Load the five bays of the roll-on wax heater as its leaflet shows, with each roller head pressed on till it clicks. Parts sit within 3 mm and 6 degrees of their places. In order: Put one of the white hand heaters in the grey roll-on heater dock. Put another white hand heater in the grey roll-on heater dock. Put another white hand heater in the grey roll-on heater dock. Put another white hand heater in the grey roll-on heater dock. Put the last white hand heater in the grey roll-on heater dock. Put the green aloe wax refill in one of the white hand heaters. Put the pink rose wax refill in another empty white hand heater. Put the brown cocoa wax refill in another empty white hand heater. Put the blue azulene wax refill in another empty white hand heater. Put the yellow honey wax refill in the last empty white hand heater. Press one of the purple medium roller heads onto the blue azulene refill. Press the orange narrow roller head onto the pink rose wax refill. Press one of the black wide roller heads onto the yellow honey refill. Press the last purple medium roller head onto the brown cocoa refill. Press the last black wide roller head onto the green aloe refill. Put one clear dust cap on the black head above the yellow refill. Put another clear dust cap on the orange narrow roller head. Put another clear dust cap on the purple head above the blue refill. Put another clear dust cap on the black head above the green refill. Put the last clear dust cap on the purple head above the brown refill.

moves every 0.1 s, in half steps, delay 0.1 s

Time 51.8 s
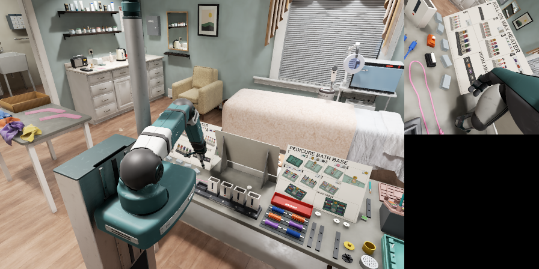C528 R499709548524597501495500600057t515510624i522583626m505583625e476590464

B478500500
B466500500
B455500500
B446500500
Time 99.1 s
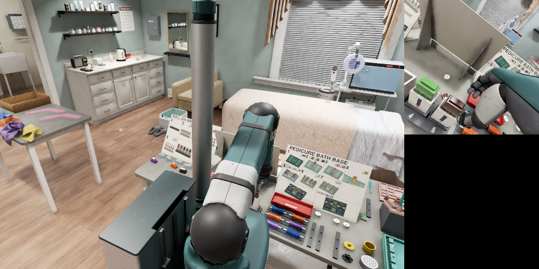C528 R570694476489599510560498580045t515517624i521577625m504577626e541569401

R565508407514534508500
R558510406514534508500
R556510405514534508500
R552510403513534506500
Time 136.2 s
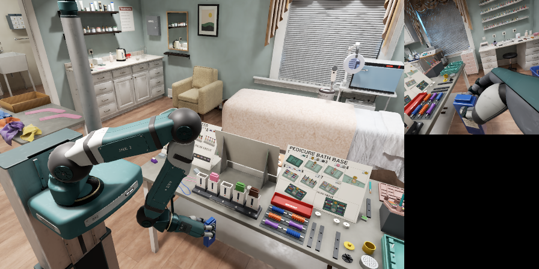C528 R510681405557555561574498433019t516529624i522563625m504563625e491573394

B575502524
B574501523
B571501522
B568501522
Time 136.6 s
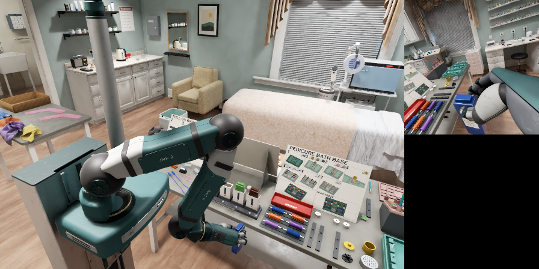C528 R537681398552555565579498438019t516529624i522563625m504563625e518573386

B564501522
B559501520
B554501518
B549501516
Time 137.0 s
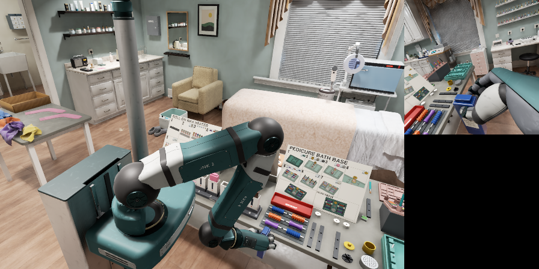C528 R558681395548555568582498443019t516529624i522563625m504563625e540573381

B542501513
B535501511
B528500508
B521500506
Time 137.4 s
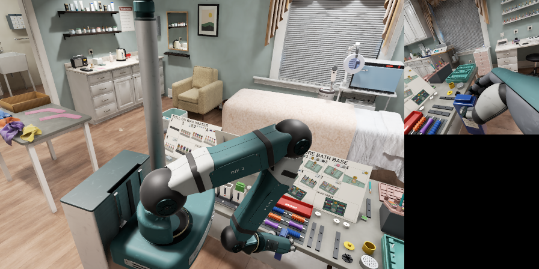C528 R572681393546555570584498446019t516529624i522563625m504563625e554573379

B513500505
B506500504
B506500506
B513500514
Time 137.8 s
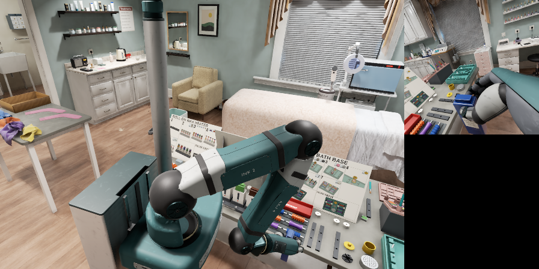C528 R575681393546555570585498447019t516529624i522563625m504563625e558573379

B524501523
B535501531
B544502536
B551502544
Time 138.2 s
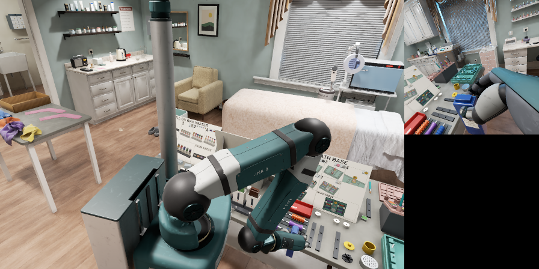C528 R585681399539555574589498454019t516529624i522563625m504563625e569573383

R500500502 B558503550
Rt501517495m500495499 B564503555
B568504560
B570504562
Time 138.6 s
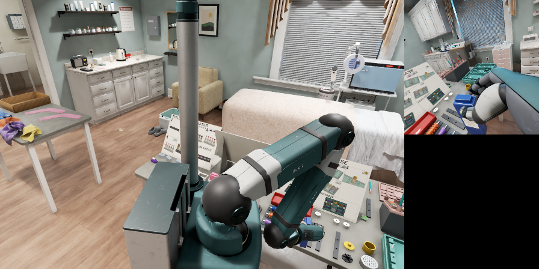C528 R602681411527555579595498469019t515529624i522563625m504564625e589573393

B571504562
B571504561
B569504561
B565504558
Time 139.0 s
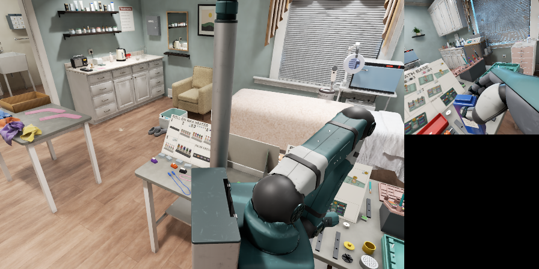C528 R620681428512555583599498487019t515529624i522563625m504564625e610573407

B560503553
B553503546
B545502539
B536502531
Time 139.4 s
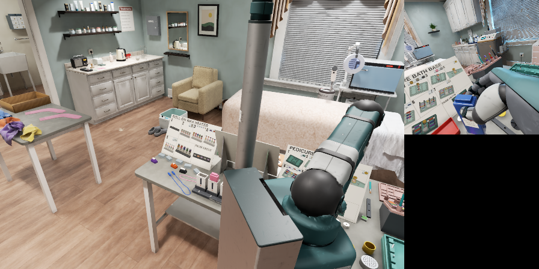C528 R631681443500555584600498501019t515529624i522563625m504564625e624573421

R498498498 B526501522
B516501513
R499498496
hold
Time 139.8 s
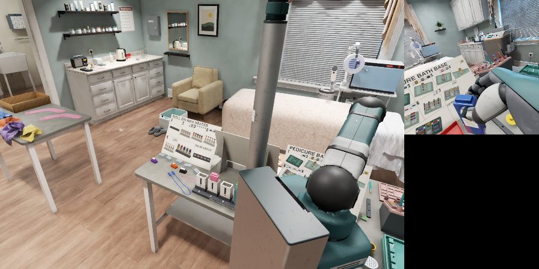C528 R635681448497555583600498505019t515529624i522563625m504564625e629573426

hold
hold
hold
hold
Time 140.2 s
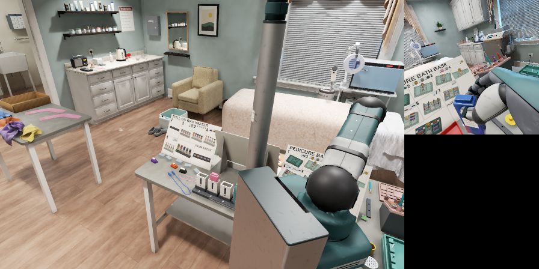C528 R635681448497555584600498505019t515529624i522563625m504564625e629573426

hold
hold
hold
hold
R504490511
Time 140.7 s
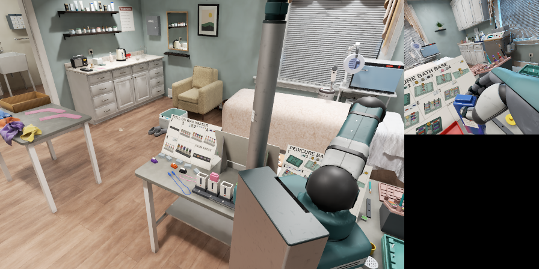C528 R634681448497555584600498505019t515529624i522563625m504564625e629573426

R507478525500496500500
R513460548500494500500
R514448567500492500500
R507442582500488500500
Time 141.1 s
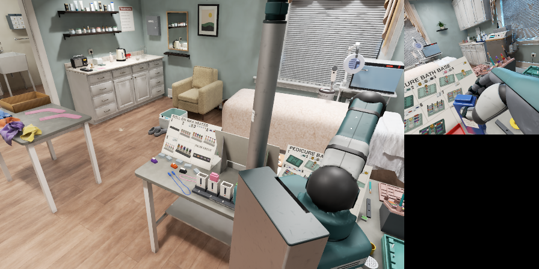C528 R636676455494555583600498508019t515529624i522563625m504564625e623562424

R491444587500484500500
R469454589500482500500
R450466584500478500500t502516495i499488496m500494497
R433480577500478500500
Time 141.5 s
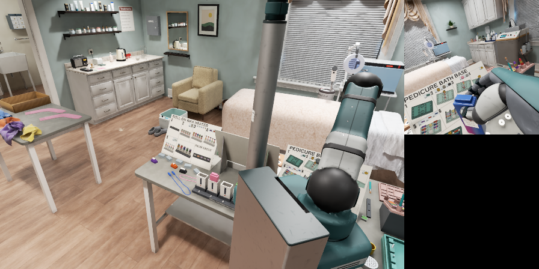C528 R632666473485555582598498520019t515529624i522563625m504564625e612551424

R421490567500476500500
R411496559500476500500
R406498554500476500500
R403500548500476502500
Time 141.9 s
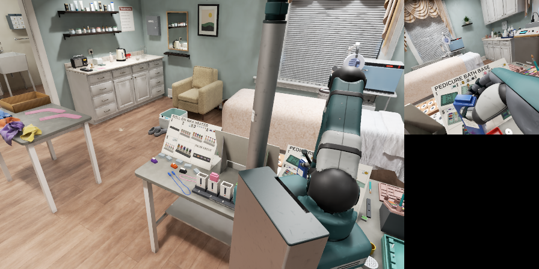C528 R616664486471555578593498536019t515529624i521563625m503563625e601550428

R400500544500476502500
R397500539500476500500
R397498535500476500500
R396498531500476500500
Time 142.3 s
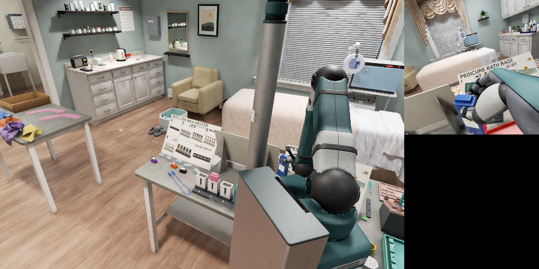C528 R595664495458555572586498551019t515529624i521563625m503563625e590550431

R395498527498476502500
R394500521498478502500
R391498518500476500500
R390500512500476500500
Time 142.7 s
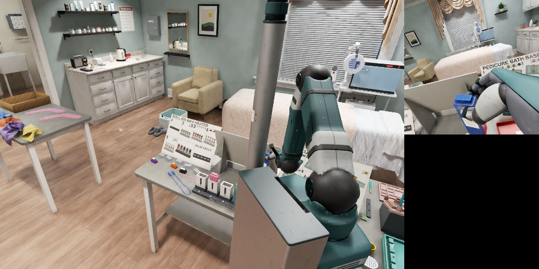C528 R573664499447555564577500564019t515529624i521563625m503563625e578550433

R392498509500478500500
R393498503500478502500
R390500499500478502500
R394504497500478500500
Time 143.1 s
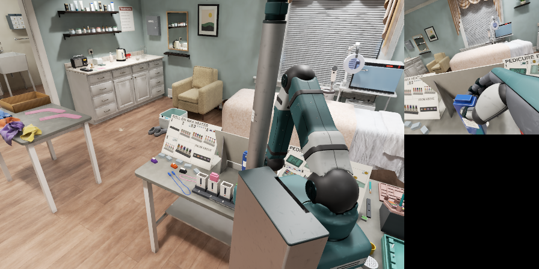C528 R551664500437555555565500576019t515529624i521563625m503563625e567551432

R401506493500480500500
R428512493500486500500
R456514494500490500500
R479510496
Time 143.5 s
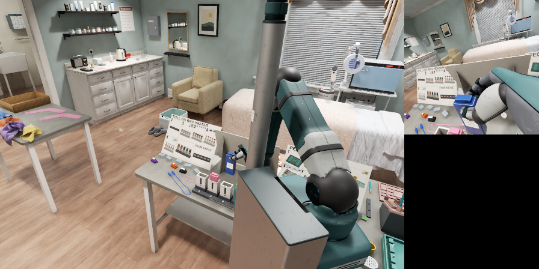C528 R533666499431556546555499583019t515529624i521563625m503563625e559554433

hold
hold
hold
R502516502
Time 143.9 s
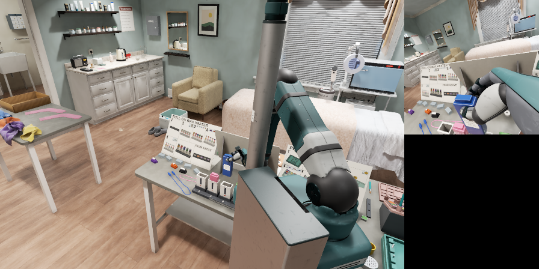C528 R532667499430556545554499584019t515529624i521563625m503563625e559554433

R503536508500502502500
R506564513
R507580517502504502500
R506574513502502502500
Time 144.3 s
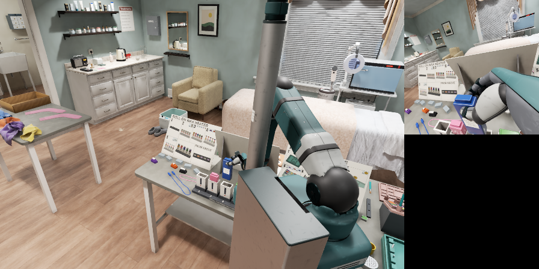C528 R532679501430554547555500583019t515529624i521563625m503563625e558566439

R505556505
R504544499
R502546498
R502552500
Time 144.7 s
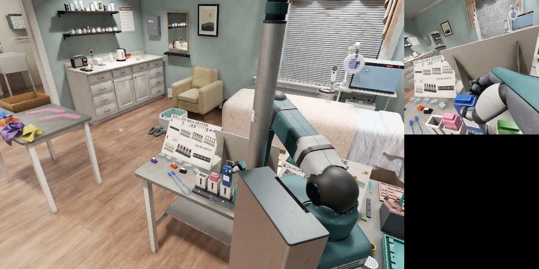C528 R533689502430554547556499583019t515529624i521563625m503564625e557576443

R500556500
R502560500
R502558498
R502546500
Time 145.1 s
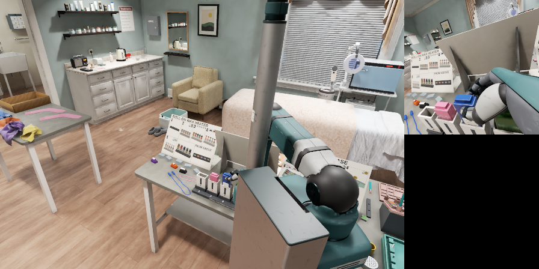C528 R533702502430554547556499583019t515529624i521563625m503564625e556589445

R502532500
R502518498
hold
hold
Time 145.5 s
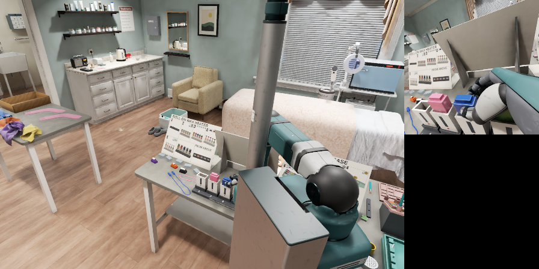C528 R533706502430554547556499583019t515529624i521563625m503564625e556593446

hold
R500500500t501508498i499494498m501497499
Rt501500500i500499500m500499500
Rt500498500i500502500m500502500
Rt500496500i500504500m499504500
Rt500493500i500510500m500508500
Rm500508500
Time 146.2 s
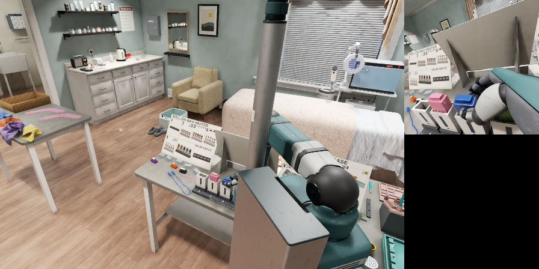C528 R533706502430554547556499583026t515526624i521566625m503567625e556593446

Rt500496500i500505500m501505500
hold
R500490500
R500472500
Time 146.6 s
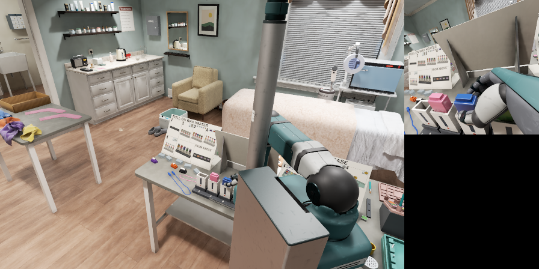C528 R533706502430554547556499583037t515521624i521573626m504573625e556592446

R510452498500502498500t500496500i500504500m500504500
R526436497497504496500
R553442492496506491500
R583468487493508483500
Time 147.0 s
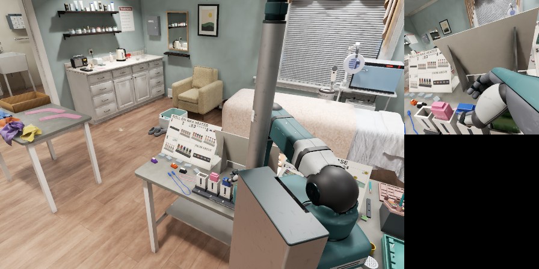C528 R536696502432556548557499582044t515518624i521576626m504576625e560580445

R602490480490510477500
R610498476488510478500
R608502470488510478500
R609502464488510478500
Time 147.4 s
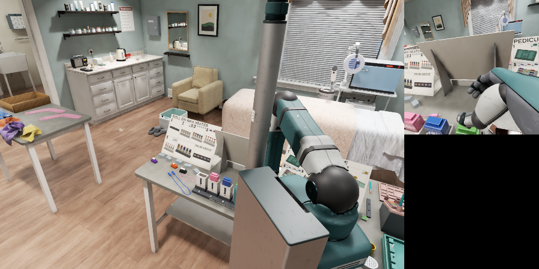C528 R558694498445568548562495578045t515517624i521577626m504577625e573573444

R606502458486510478500
R604502455484508480500
R603502451482508481500
R600502445482508481500
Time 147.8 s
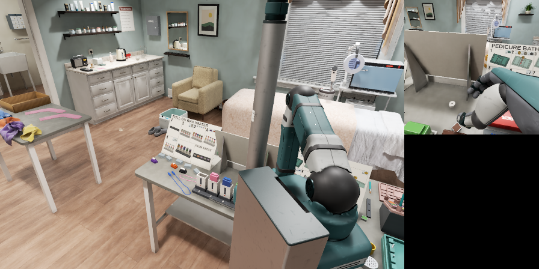C528 R580695489459580543566494575045t515517624i521577626m504577625e586568442

R597502440480508481500
R596502434481508483500
R591502431479506484500
R586504426477506486500
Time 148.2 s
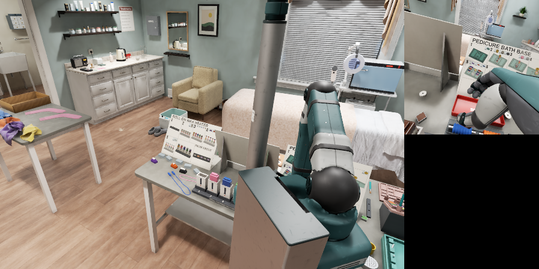C528 R600696476472590534570495572045t515517624i521577626m504577625e599563437

R581510422477506488500
R575522421477504488500
R557532435482502491500
R534538461489502496500
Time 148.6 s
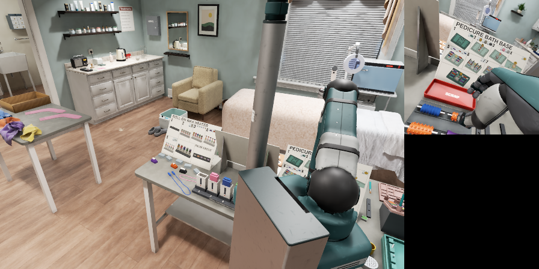C528 R616699461481596520571499570045t515517624i521577626m504577625e611563432

R515532483
R505516495498500498500
hold
hold
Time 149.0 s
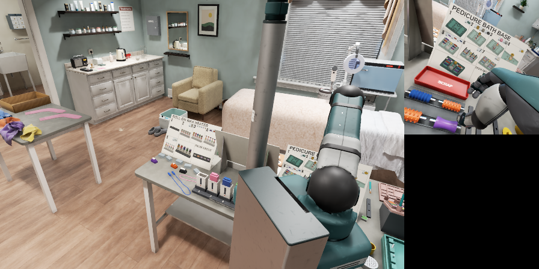C528 R619704457483597517572501570045t515517624i521577626m504577625e614566433

hold
B499500499
B497500498
B493500496
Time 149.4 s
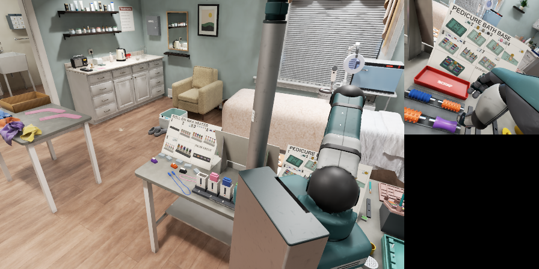C528 R619704457483597517572501569045t515517624i521577626m504577625e614566432

B490500495
B486500496
B483500494
B479500492
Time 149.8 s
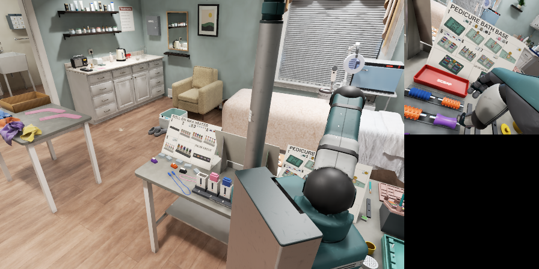C528 R617704454483597518574501567045t515517624i521577626m504577625e611566429

B476500491
B473500491
B469500490
B466499488
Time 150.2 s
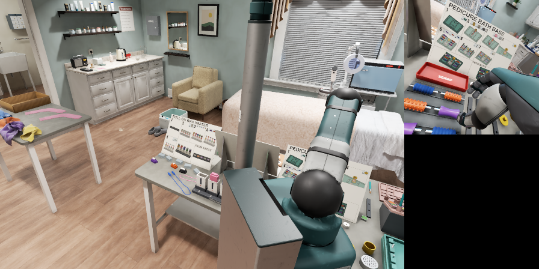C528 R612704448484597518578501563045t515517624i521577626m504577625e604566424

B463499485
B460499481
B456499477
R500500498 B454500474
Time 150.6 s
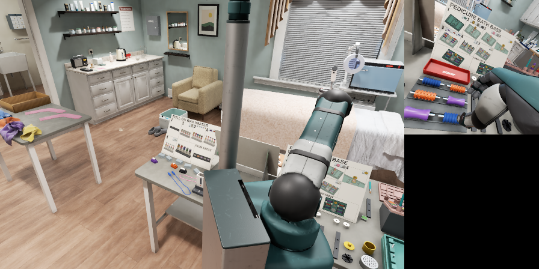C528 R602704442485597519581501558045t515517624i521577626m504577625e591566417

B451500470
B448500468
R502500500 B445500466
B443501462
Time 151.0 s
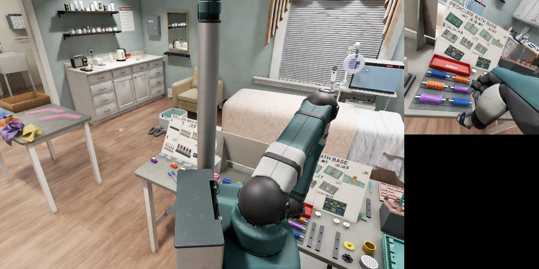C528 R589704433487597521586501551045t515517624i521577626m504577625e576566410

B441501459
B438501458
B436501457
B434502455
